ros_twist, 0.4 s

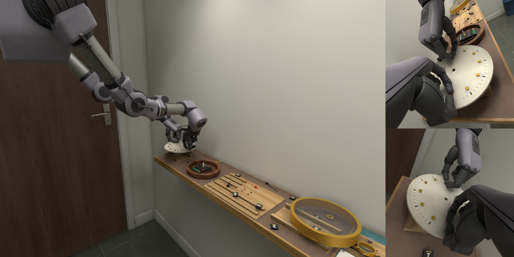R 564 -66 55, 0 6 -100, 40 91 5, 0, tips 15 36 108, 21 52 109, 5 44 63, -12 42 56, -28 40 51. L 566 56 55, 0 -6 -100, -39 92 -5, 0, tips 15 -37 108, 21 -53 110, 5 -44 65, -12 -42 58, -28 -39 53. Base. Camera -79 -883 466, 61 74 -28, 77 -64 0

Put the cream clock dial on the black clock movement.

right_twist: {linear: {x: -0.001, y: 0.001, z: 0.000}, angular: {x: 0.00, y: 0.00, z: 0.00}}
right_gripper: {position: 0.000}
right_thumb: {thumb_x: 0.000, thumb_y: 0.000, thumb_z: 0.000}
right_index: {index_x: 0.000, index_y: 0.000, index_z: 0.000}
right_middle: {middle_x: 0.000, middle_y: 0.000, middle_z: 0.000}
right_ring: {ring_x: 0.000, ring_y: 0.000, ring_z: 0.000}
right_little: {little_x: 0.000, little_y: 0.000, little_z: 0.000}
left_twist: {linear: {x: 0.000, y: 0.000, z: 0.000}, angular: {x: 0.00, y: 0.00, z: 0.00}}
left_gripper: {position: 0.000}
left_thumb: {thumb_x: 0.000, thumb_y: 0.000, thumb_z: 0.000}
left_index: {index_x: 0.000, index_y: 0.000, index_z: 0.000}
left_middle: {middle_x: 0.000, middle_y: 0.000, middle_z: 0.004}
left_ring: {ring_x: 0.000, ring_y: 0.002, ring_z: 0.002}
left_little: {little_x: 0.000, little_y: 0.000, little_z: 0.000}
cmd_vel: {linear: {x: -0.001, y: -0.010}, angular: {z: 0.000}}
